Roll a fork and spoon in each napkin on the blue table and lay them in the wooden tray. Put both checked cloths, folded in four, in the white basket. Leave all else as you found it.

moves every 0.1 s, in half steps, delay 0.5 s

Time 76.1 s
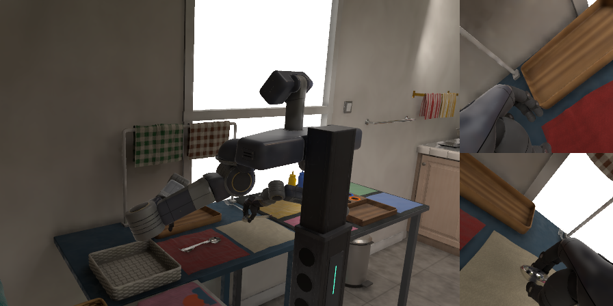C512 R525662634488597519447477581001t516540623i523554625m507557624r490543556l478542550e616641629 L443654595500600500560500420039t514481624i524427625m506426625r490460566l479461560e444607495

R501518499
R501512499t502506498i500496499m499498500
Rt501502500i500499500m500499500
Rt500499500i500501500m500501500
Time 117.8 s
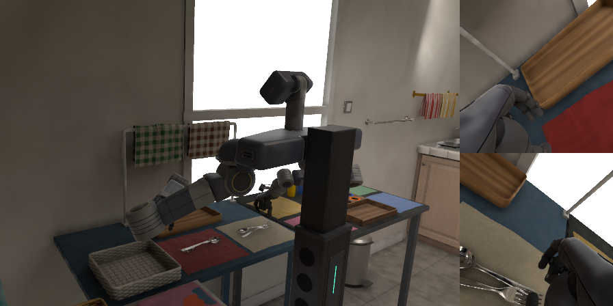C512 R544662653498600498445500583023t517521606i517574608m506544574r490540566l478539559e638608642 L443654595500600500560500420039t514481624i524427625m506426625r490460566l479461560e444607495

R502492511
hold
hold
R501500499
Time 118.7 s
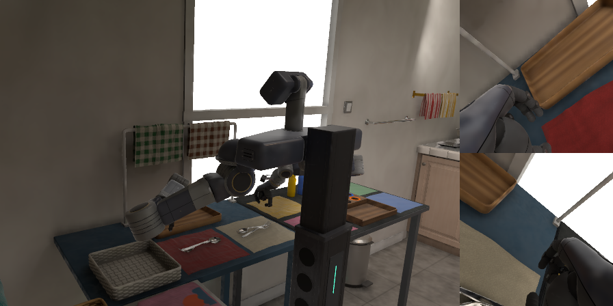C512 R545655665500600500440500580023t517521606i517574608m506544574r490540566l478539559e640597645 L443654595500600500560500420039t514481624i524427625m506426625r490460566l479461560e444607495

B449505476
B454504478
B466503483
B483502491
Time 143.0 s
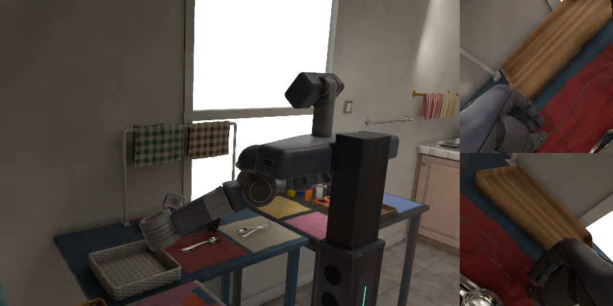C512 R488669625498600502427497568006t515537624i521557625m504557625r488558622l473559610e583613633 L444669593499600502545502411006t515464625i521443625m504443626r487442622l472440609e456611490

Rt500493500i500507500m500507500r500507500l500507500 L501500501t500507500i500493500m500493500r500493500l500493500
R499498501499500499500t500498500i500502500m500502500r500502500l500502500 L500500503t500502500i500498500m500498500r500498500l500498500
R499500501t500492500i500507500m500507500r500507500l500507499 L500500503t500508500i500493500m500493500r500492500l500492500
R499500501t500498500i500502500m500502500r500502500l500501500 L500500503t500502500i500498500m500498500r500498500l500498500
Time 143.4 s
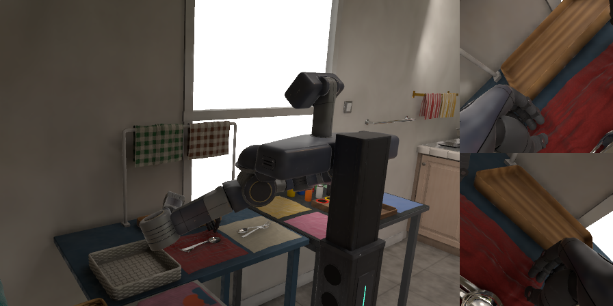C512 R487669625498600502427497568014t515532625i521561625m504562625r488562622l473564610e583613633 L444669594499600502545502411014t515468625i521438625m504439625r487438622l472436609e456611490

Rt500492500i500508500m500507500r500507500l500508500 Lt500508500i500493500m500493500r500493500l500493500
R501500501t500498500i500502500m500502500r500502500l500501500 L501500501t501502500i500498500m500498500r500498500l500499500
R501502501t500492500i500508500m500508500r500508500l500508500 L501500501t501507500i500493500m500493500r500493500l500493500
R501502501i500505500 L501500501497500500500t500506500i500494500m500494500r500495500l500494500
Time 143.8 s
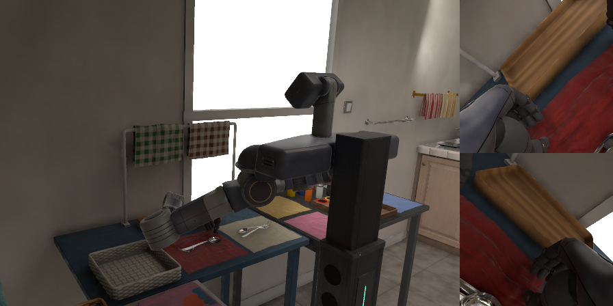C512 R487669625499600502427498568025t515527625i521567625m504567625r488568622l473570610e582612632 L443669594499600502545502411025t515473625i521433625m504433626r487433622l472431609e456611491

R500504500 L501504501i500495500r500495500
R501506501 L501506501
R503510500 L503512500
R503514500 L503514500
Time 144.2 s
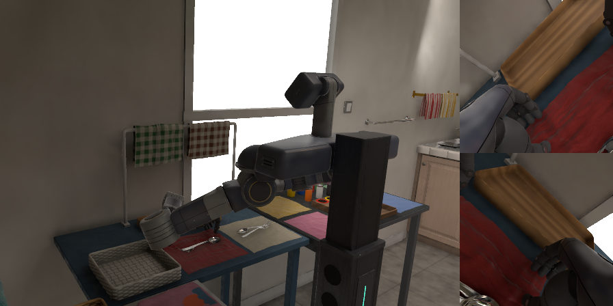C512 R486669626499600501427498568037t515521625i521573625m504573625r488573622l472575610e582612632 L443670595499600502545502411037t515479625i521427625m504427626r487427622l472425610e455611491

R503514500 L503514500
R501512501 L503510500
L503506500
hold
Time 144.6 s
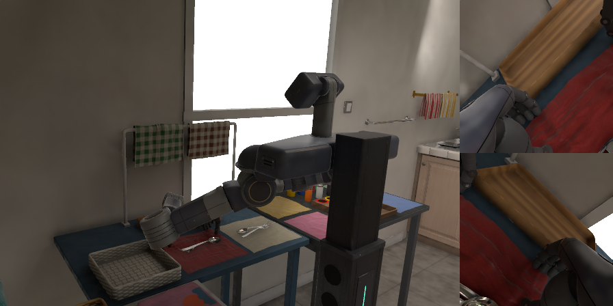C512 R486671626499600501427498568047t515516625i521578625m504578625r488579622l472581610e581613632 L443671595499600501545501411048t515484625i521422625m504422626r487421622l472419610e455611492

Lt501500500
Rt501500500
Rt501502500i500499500m500499500r500499500l500501500 Lt502498500i500501500m500501500r500501500
Rt501505500i500498500r500494500l500494500 Lt501494500i500502500m500502500r500506500l500506500
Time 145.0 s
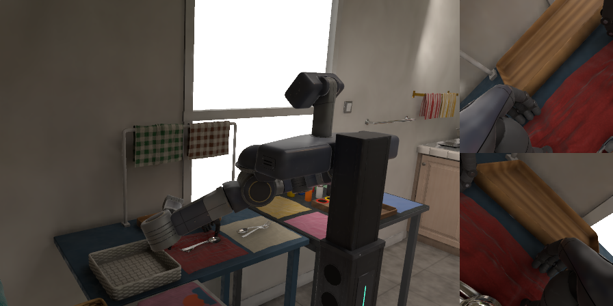C512 R486673626499600501427498568048t515515624i521578625m504578625r488579622l472581610e581614631 L443673595499600501545501411048t515485625i521422625m504421626r487421622l472419610e456613493

R504504498t501512499i500495500m500497500 L503504497t502487498i500506499m500503499
R504504498500500500500t502522496i500490499m500495499 Lt502478496i500510499m501506499
R504506498t503530492i500486497m500492498r500497500l500498500 L503504497t503471492i499514497m501508498r500503500l501503500
R504504498500500500500t502525492i499486497m500491498r500496500l500496500 L501502496t502477493i499513497m500508498r500504500l501504500
R507502495t501511497i500491498r500494500l500494500 L503502494499498499500t501489497i500509498m500507499r500506500l500506500
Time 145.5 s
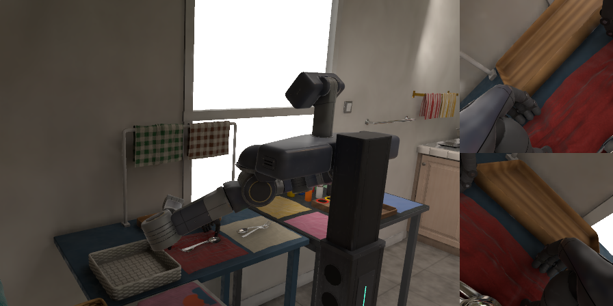C512 R486673626499600501427499568048t515515624i521578625m504578625r488578622l472581610e581614631 L443673595499600501545501411048t514485624i521422625m504422626r487422622l472419610e456613493

Rt499500501i500497500m500496500r500494500l500493500 L505500494t500500501i500504500r500507500l500507500
R505500497499500499500t499493504i500501501m500498501r500494500l500494500 Lt499507504i500499501m500502501r500506500l500506500
R505500497t499492504i500502501r500497500l500497500 L504500496t499508504i500498501r500503500l500503500
Rt498483505i500507502m500503502r500501500l500502500 Lt499510504i500496502m500500502r501500500l500500499
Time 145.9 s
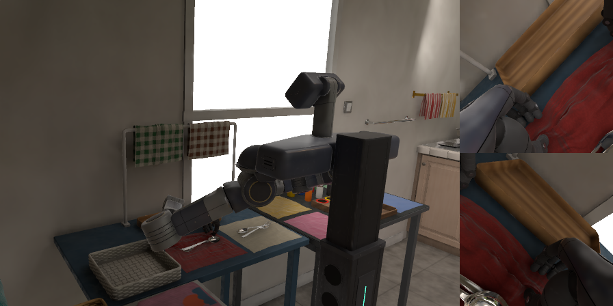C512 R486674626499600501427499568022t516534621i521569624m504573624r488573622l472575610e582615631 L443674595499600501545501411021t516465621i521431624m504428624r487427622l472425610e456613493

R504500498t499486504i500506502m500501502 L503500497499500499500t499512504i501495502m500499502r500498500l500498500
R505502497t499492502i500506502m500502502r500501500l500500499 L503500497i501495502m500498502r500499500l500499500
R504502498499500499500t500502500i500501500r500497500l500497500 L504502496t499502501i500498501m500499501r500503500l500503500
R504504498t501514497i500494499m500498499 Lt500493499i500502500m500501500r500504500
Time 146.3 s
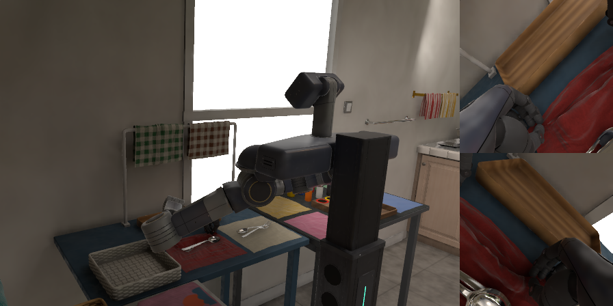C512 R487674625500600500427499568005t517544619i521561623m504566623r488566622l472568610e582615631 L443674594499600500546501411005t517457619i520440623m504434623r487435622l472433610e456613492

R504504498t502522493i500489497m500495498 L503504497499500499500t501486496i500506498m500503499
Rt502520492i500489497m500494498l501499500 Lt501490497i500505499r500502500l500502500
Rt501511496i500494498r500498500l501498500 Lt500497499i500502500r500502500l500502500
Rt500500501i500498500m500499501l500497500 Lt499504502i500499501m500500501
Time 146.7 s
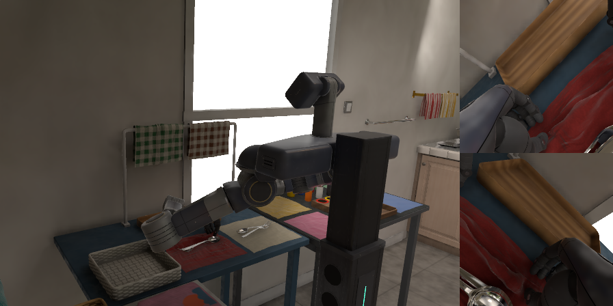C512 R487673625500600500427499568022t515530624i521566625m504567625r488567622l472569609e582615631 L444674594500600500546500411018t516468624i521436625m504434625r488434622l472432609e456613492

Rt500495503i500501501m500501502r500498500 Lt499507502i500498501m500499501
Rt500494503r500498500l500498500 Lr500501500l500501500
Rt500494502r500497500l500498500 Lt500503501m500500501r500501500
Rt500495502 Lt500502501l500501500
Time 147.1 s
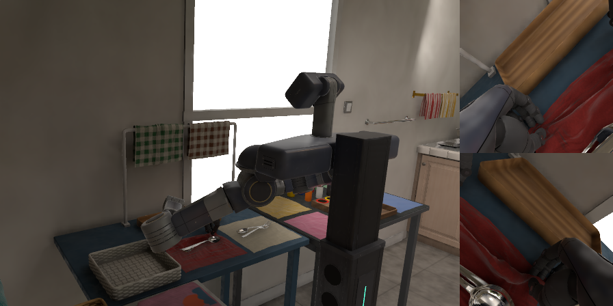C512 R487674624500600500427500568000t516546619i521559623m504564623r488563622l472566610e582615631 L444674593500600500545500411005t516458621i521439624m504436624r488438622l472436609e456613491

Ri500502501 Li500498501
R503502500t500497501 Lt500499500i500499500
R504502498499500499500t500497501r500501500 L503502497t500495499i500501500m500501500r500501500
Rt499495501i500500501m500498501l500501500 L504502496497500500500t501493498i500502499m500502499l501501500
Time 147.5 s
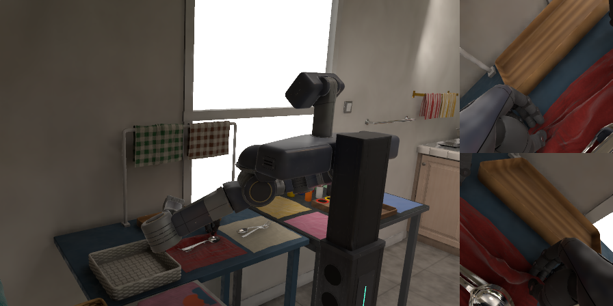C512 R488674624500600500427500568004t516542622i521560624m504562624r488561622l472562610e582615631 L444674593500600500545500411011t515464623i521439624m504436625r488440622l472438609e456613491

R504502498499500499500t500501500i500501500m500500501r500499500l500499500 L503502494497500497500t501487496i500506499m500504499
Rt501510497i500496499m500498500 Lt502485494i500508498m500505499
R505502497499500499500t502519493i500492497m500497498 L501500496m500504499
R505502497497500497500t502518493m500496498 L503500497497500500500t501489495i499507497m500503499r500502500l500502500
R505500497t501512495i499493498r500499500l500499500 L504500496t501490496i499508497
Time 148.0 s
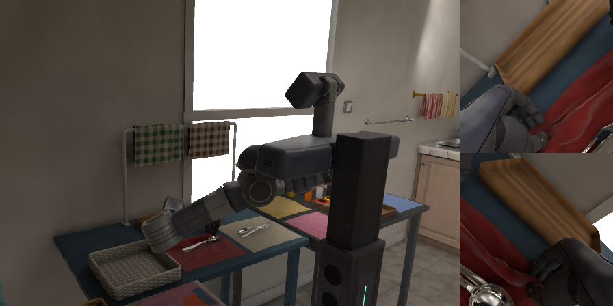C512 R488674624500600499427501568008t516538623i521560624m504562625r488559622l472561610e582615631 L444674593500600500545500411011t515464623i521439625m504436625r488441622l472439609e456613491

Ri499493498 L503500497499500499500m500502500
R504500498 L503500497499500499500
Rm500498500r500499500l501499500
Rt502511496 Lt501490496i499509497r500501500l500501500
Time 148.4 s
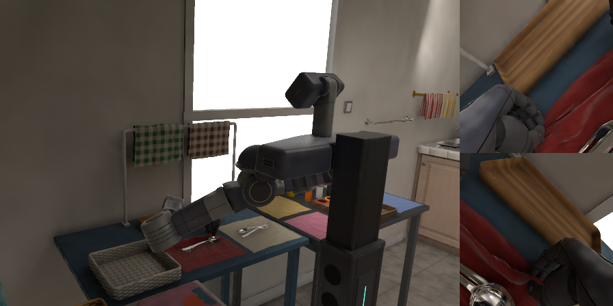C512 R488674624501600499427502568000t516544622i521558624m504560624r488558622l472560610e582615631 L444674592501600499545498411000t516455621i521442624m504441624r488441622l473440609e456612491

Ri500492497 Lm500502499
Rt502511495i500491497r500499500l500499500
Rt502511495m500497499 Li500510497
Ri499490497
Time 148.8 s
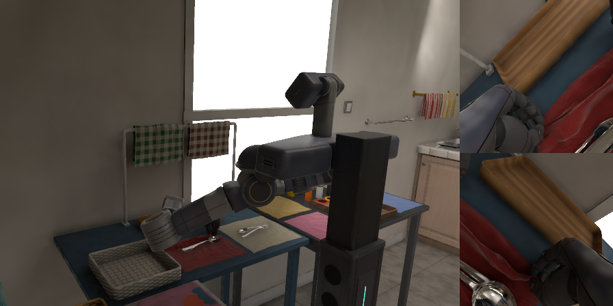C512 R488674623502600498427503568000t515547621i521559624m504558624r488557622l473559610e582615631 L444674592502600497545497411000t516453621i521441624m504442624r488444622l473442609e456612491

hold
Rr500499500l500499500 Lt502489496i499510497r500501500l500501500
R503498500 L501496499
R504492498t502512495e497492503 L503492497t502489495m500503499
R503486497e497488506 L503486497t502489495i499511496r500501500l500501500
R503482497 L504482498e494486500
R503484497i499489496 L504484498
R504488498l500499500 L504488498
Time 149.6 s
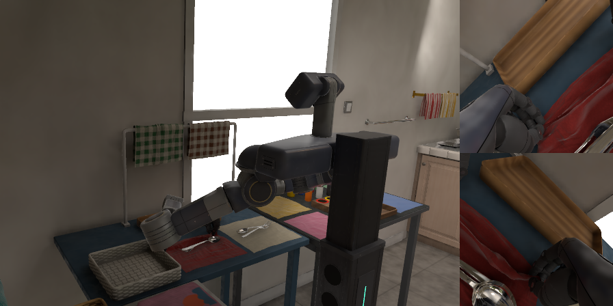C512 R489673623502600498427503568000t516547621i521559625m504557624r488555622l472557610e583615631 L444673592502600497545497411000t516453621i521441625m504443624r488445622l473443609e456612491

R504494498
R503496500 L503496500
hold
R501498499
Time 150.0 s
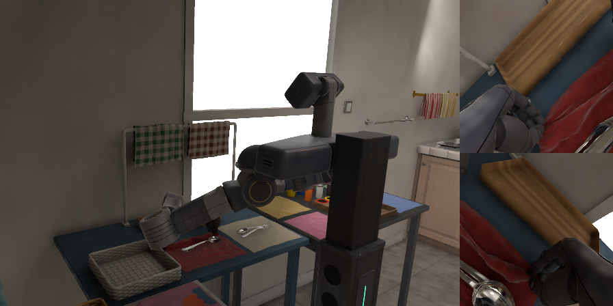C512 R489671623502600498427503568000t516547622i521559625m504557624r488555622l472557610e582613632 L445671591502600497545497411000t515453621i521441625m504443624r488446622l472444609e455610491

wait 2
R504496498 L503494497501500501500
R507490495503500503500 L505490494503500503500
R509484492506500505500 L509484490506500505500
R512482489509500508500 L512482487509500508500
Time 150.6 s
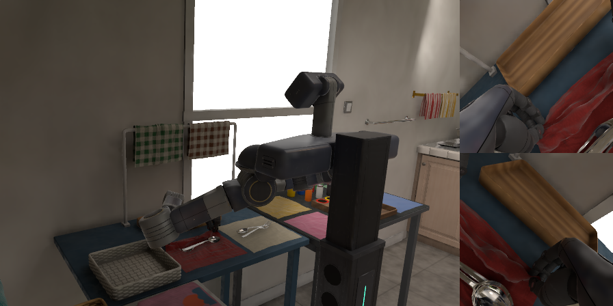C512 R489670623502600498427503568000t515547622i520559625m504557624r488555622l472556610e582612633 L445670591502600497545496411000t515453621i521441625m504443624r488446622l472444609e455609490

R515480486510502509500 L512480484512500508500
R516480485512502508500 L513480482512500508500
R516486485512500508500 L515484481510500509500
R515490486510500509500 L513488482510500509500
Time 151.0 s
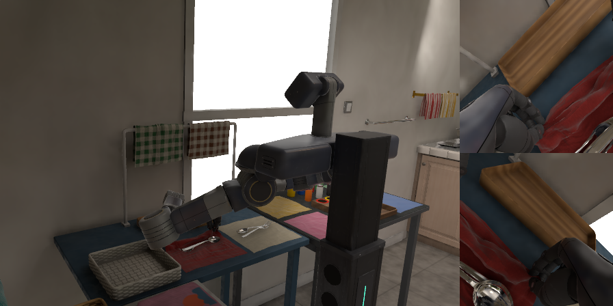C512 R489668622501600499427501568000t515547622i520559625m504557624r488555622l472556610e583612633 L445669591501600499545499411000t515453621i521441625m504443624r488446622l472444609e455609489

R515494486512500508500 L513494482512500508500e522516469
R515498484510500507500e503504500 L515498481510500507500
R516500482510500507500e506506500 L515498481509500508500
R516500482510500509500e505508497 L516498479510500509500
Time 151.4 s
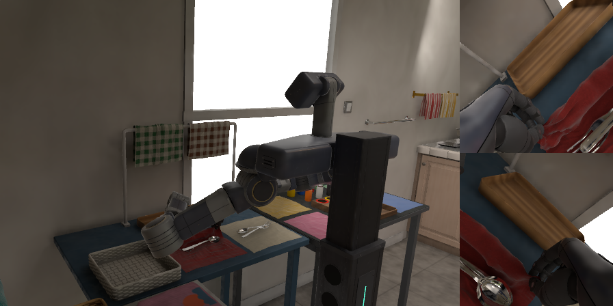C512 R492664620495600507427491568000t515547622i520559625m504557624r488555622l472556610e585613633 L447664587495600507545509411000t515453621i521441625m504443624r488446622l472444609e459612482

R516500482510500509500 L517500481512500508500
R516500482512500508500 L517500481512500508500
R516500482512500508500r500499500 L515500481510500509500
R515500484512500508500 L513500482510500509500
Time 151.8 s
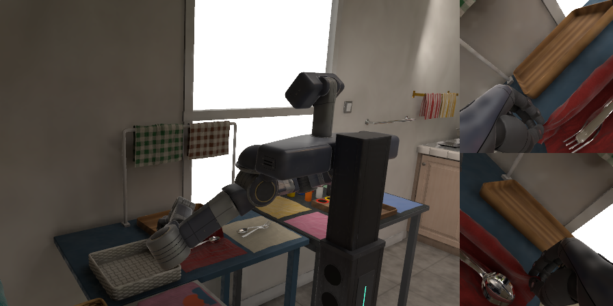C512 R494663617489598515428481567000t515547622i520559625m504557624r488555622l472556610e587614633 L449664584489598515544519412000t515453621i521441625m504443624r488446622l472444609e464615474

R513504485512500508500 L512502484512500508500
R512508487512500511500 L513506485513500509500
R512512487513500512500 L513510485513500512500e557524476
R512514487515500511500 L512512487513500512500e550516477
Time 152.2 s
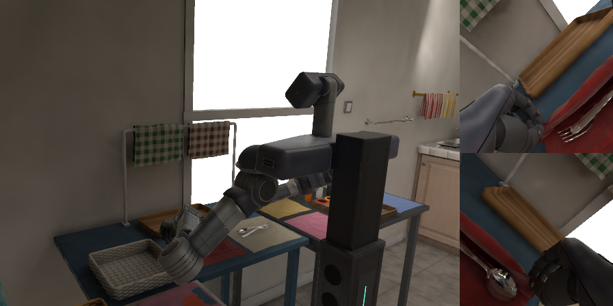C512 R498664613482595525430470565000t515547622i520559625m504557624r488555622l472556610e588617632 L453664579481595525542530415000t515453621i521441625m504443624r488446622l472444609e476622465

R512516487513500509500 L509514487513498509500e523496480
R511514488512500508500 L511516488512500508500e495478482
R508512491507500507500 L511514491507502507500e485476487
R505508494506500505500 L507508495504502504500e490484493
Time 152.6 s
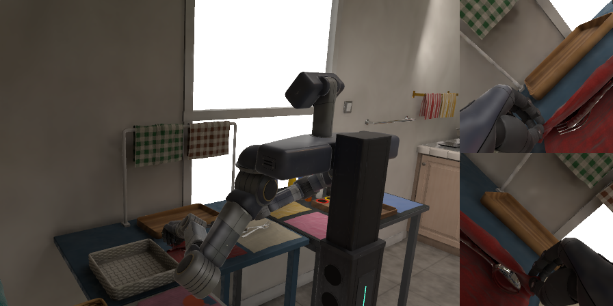C512 R500665610474591534433458561000t515547622i520559625m504557624r488554622l472556610e588620630 L455665576474591534540542418000t515453621i521441625m504443624r488446622l472444609e488628459

L504504498503500503500e493492499
hold
R503500500
hold
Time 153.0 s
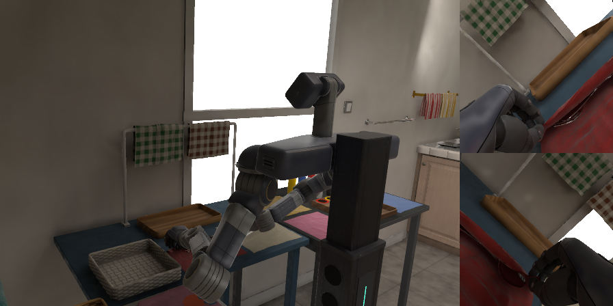C512 R501668608469586541436449557000t515547622i520559625m504557624r488554622l472556610e587623628 L456668574469586541537551422000t515453621i521441625m504443624r488446622l472444609e490625455

hold
R503502500t502511495i500490497r500501500l500501500 L503500500t502490496
Rt501502499i500495499m500501501r500504500l500503500 Lt501499499i500506498m500500501r500497500l500497500
R503502500t500487502i501504500m500507501r500509500l501507500 Lt500513502i500497500m500494501r500491500l499490500
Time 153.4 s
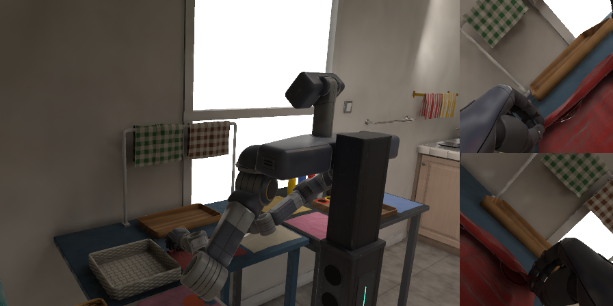C512 R501668608468585542436448556000t515547622i520559625m504557624r488554622l472556610e587623628 L457669574468585542536552423000t515453621i521441625m504443624r488446622l472444609e489624455

Rt500482502i500507500m500509501l501508500 L501500499t500518503i500494500m500492501r500489500l499489500
Rt500481502i500508500r500508500l501507500 Lt500519503i500492501m500492501r500491500l500492500
Rt500490502i500505501r500505500l500506500 Lt500510502m500496501l501496500
Rt500497501 L503498500
Rt500497500i500503500m500503500r500505500l499506500 Lt500503500i500497500m500497500r500497500l500496500
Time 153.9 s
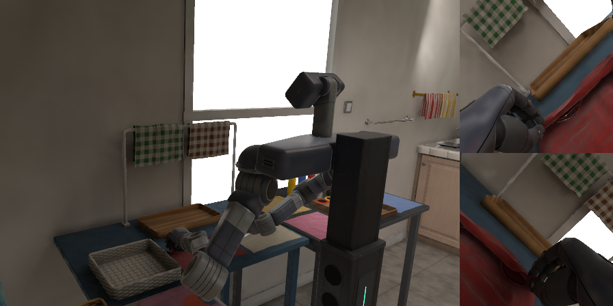C512 R501669608468585542436448556000t515546622i521559625m504557624r488556622l472558610e587623628 L457669574468585542536552423000t515454621i521441625m504442624r488444622l472443609e489625455

Li500497500r500497500l500496500
Lr500497500
hold
R501498499t500497500i500502500m500503500r500502500l500502500 Lt500503500i500497500m500497500r500497500l500498500
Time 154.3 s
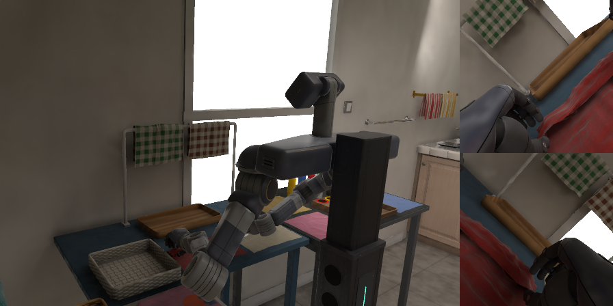C512 R501669608468585542436448556024t515527625i521566625m504566625r488565622l473567610e587624628 L457669574468585542536552423023t515472625i521435626m504434625r488434622l472433609e489625455

R503492497i500502500 L505492497l500498500e491490498
R507484495t500496500i500504500m500504500r500504500l500504500 L505484494t500503500i500497500m500497500r500497500l500497500e483480495
R509474492 L508476491t500503500i500497500m500497500r500497500l500497500e475470491
R511470488t500496500i500504500m500504500r500504500l500504500 L511470488t500503500i500497500m500497500r500497500l500497500e474462490
R512474487 L512472487t500504500i500497500m500497500r500497500l500497500e481464488
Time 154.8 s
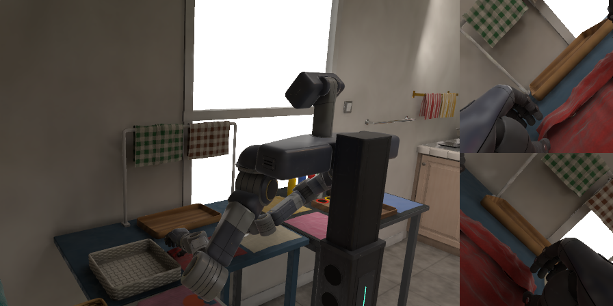C512 R501669608468585542436448556029t515525624i521569625m504568625r488570622l472572610e587624628 L457669574468585542536552423028t515475625i521431626m504432625r488431622l472429609e489625455

R512480487t500497500i500503500r500502500l500502500 L512480487i500497500m500497500r500497500l500497500e485470489
R513490485497500497500 L513490485497500497500e483470492
R513498482493500493500m500501500r500501500l500501500 L516498482493500493500t500502500l500498500e473462500
R514504478487500491500 L519504482485500489500t500501500
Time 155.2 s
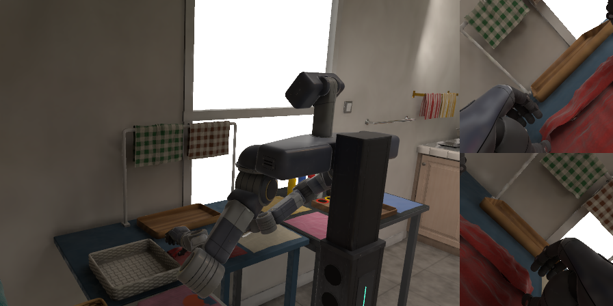C512 R502666607468585542436448556036t515521624i521572625m504572625r488573622l472575610e587623628 L457666573468585542536552423035t515478624i521428626m504428625r488427622l472426609e486621454

R516506476481500485500t500499500i500501500m500501500r500501500l500502500e501502499 L519506479481500485500t500501500i500499500m500499500r500499500
R517508478476500481500e503502500 L519506479478500483500t500501500
R517508475473500482500t500499500m500501500r500501500e505506497 L521508479473500482500m500499500r500499500l500499500
R517508475472500480500t500499500 L521510479472500480500t500501500
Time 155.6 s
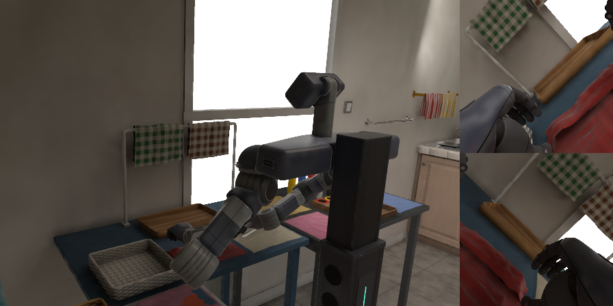C512 R504662604469585541436449557042t515518624i521576625m504575625r488576622l472578610e587623628 L460662570468585541537551422042t515481624i521424626m504424625r488424622l472422609e483613452

R516508476473500479500t500499500i500501500m500501500r500501500 L520508480473500479500t500501500i500499500m500499500r500499500l500499500
R514508478476500481500t500499500r500501500 L517508483475500480500
R512506481478500486500t500498500i500501500m500501500r500501500l501501499 L516506485478500483500t500501500i500499500m500499500r500499500l500499500
R509506487484500488500r500501500 L512504489484500488500t500501500i500499500
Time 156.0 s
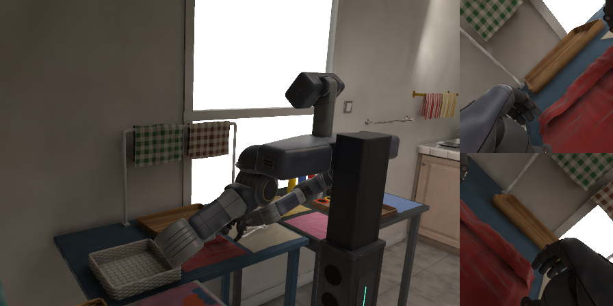C512 R508664599478593529431464563044t515518624i521577625m504576625r488577622l472579610e587624628 L464663565478593530541537417044t515483624i521424626m504424625r487423622l472421609e472600455

R507504493490500493500 L508502494490500493500
Rl500501500
R504498498499500499500
hold
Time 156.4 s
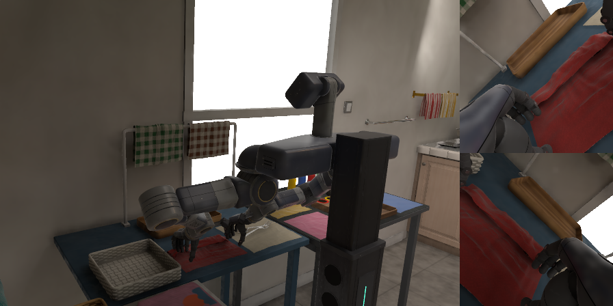C512 R511666593493599510427488568046t515517624i521577625m504577625r488578622l472580610e589626626 L468666560493599510545513412046t515483624i521423626m504423625r487422622l472420609e460582466

hold
R501504501 L503504500
R501510501e500496503 L503510500
R503516500 L503514500
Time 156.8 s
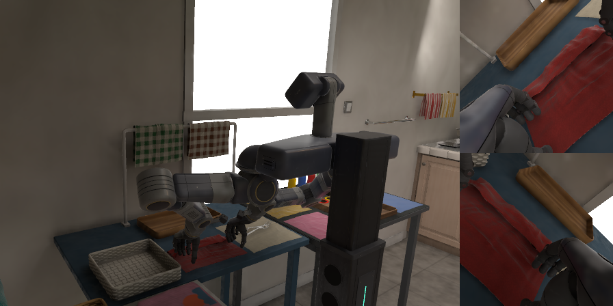C512 R512667590498600501427498568048t515515624i521578625m504578625r487578622l473581609e589627626 L470667558499600502545502411047t515484624i521422626m504422626r487422622l472420609e456575472

R503518500 L501518501
R504522498 L501522501
R503522497 L500520500
R501516499 L500516500
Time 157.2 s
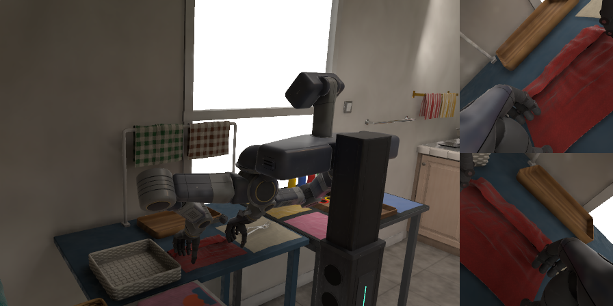C512 R513668590499600501427498568048t515515624i521578625m504578625r487578622l473581609e589627626 L470668558499600502545502411047t515484624i521422626m504422626r487422622l472420609e456577471

R503510500 L501510501
L501506501
R503506500 Lt501500500e495498509
L500506500500500500500
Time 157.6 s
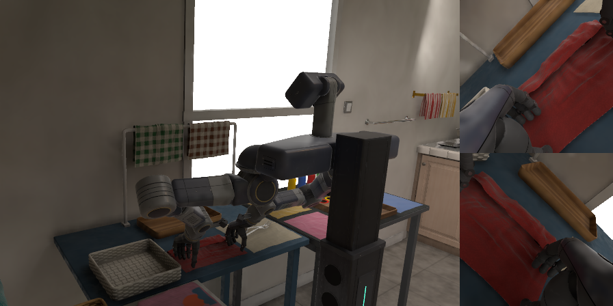C512 R513671590499600501427498568048t515515624i521578625m504578625r487578622l473581609e590628625 L470671559499600502545502411047t515484624i521422626m504422626r487422622l472420609e456581471

Lt502500500
Rt500500501r500498500l500497500 Li500501500r500502500l500502500
Rt501507500i500497500m500499500r500494500l500494500 Lt502491499i500505499m500503499r500506500l500506500
Rt500503500m500497500r500497500l500496500 L500504500500500500500t502483498i500509499m500505499
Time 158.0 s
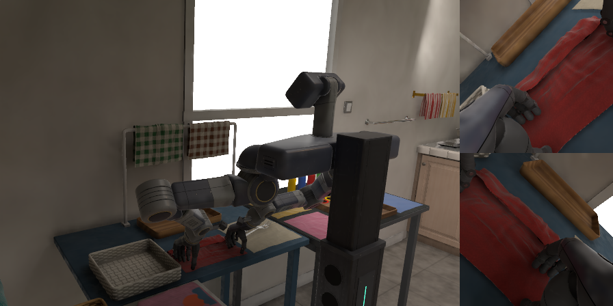C512 R513673590499600501427498568047t515516624i521578625m504578625r487578622l473581609e591629625 L470673559499600502545502411048t514485624i521422626m504422626r487422622l472420609e456582473

Rt501506500m500499500r500496500l500496500 Lt503473494i500513497m500507498
R500506503500500500500t501514498i500494499m500496499r500497500l500497500 Lt503473493i500513497m500508498r500504500l501503500
Rt501501500i500499500m500500501 Li499512498m500508499r500505500l501505500
Rt501511499i500495500m500497500r500497500l500497500 L503500500499500499500t498515505i500495502m500500502r500501500l500501500
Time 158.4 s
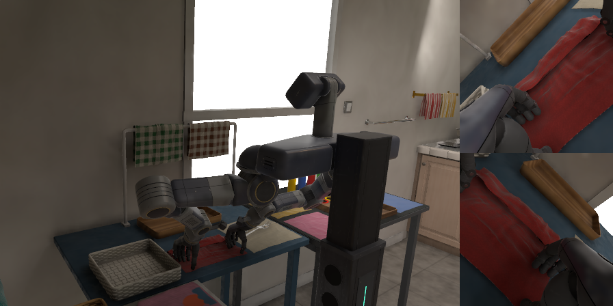C512 R513673590499600501427499568047t515515624i521578625m504578625r487578622l473581609e591629625 L469673559499600501545501411048t514485624i521422626m504422625r487422622l472420609e455581473

Rt502518496i500490498m500494499r500497500l500497500 Li500491503
R503504500500500500500t502526493i500486497m500492498r500497500l500497500 Lt498518506i501491503m500498503r500500499l500501500
Rt502522493i499487497m500491498r500496500l500496500 Li501494502m500498502r500501500l500501500
Rt501513495i499490498m500492499r500494500l500494500 Lt500503501i500499501m500501501r500503500l500503500
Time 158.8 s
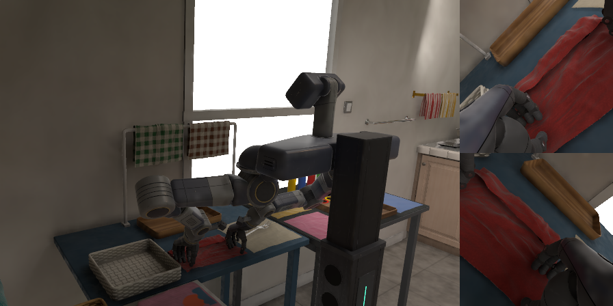C512 R513673590500600500427500568041t515519624i521574625m504576625r488573622l472575609e591629625 L469674559499600501545501411014t517461619i521435623m504429623r487428622l472426609e455581474

Rt500506498i500493499m500493500r500494500l500494500 L501504499499500499500t500494499i500502500m500501500r500506500l500506500
R503500500499500499500i500494499r500494500l500494500 Lt501485496i500507498m500503499r500506500
R501500501t500504500i500494499m500496500r500495500l500495500 Lt502475491i499512496m500506498
Rt500499502i500497500r500496500l500496500 Lt502478491i499512496m500506498r500502500l500502500
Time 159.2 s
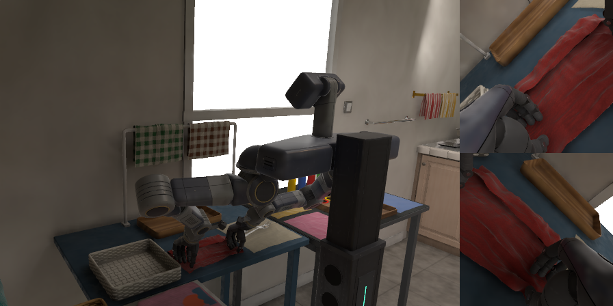C512 R513674590500600500427500568014t516537621i521564623m504569624r488569622l472571609e591629625 L469674559500600500545501411023t515470623i521433625m504432625r487430621l472428609e455580474

Rt499496503i500499500m500499501r500496500l500496500 Lt501488495i500507498m500505499r500502500l500502500
Rt499494503i500500501m500499501r500496500l500496500 Lt499520507i501494503m500498502r500498500l500498500
Rt499494503i500501501 Li501493503m500496503
Rt499494502i500501501m500500501 Li500492503m500495503
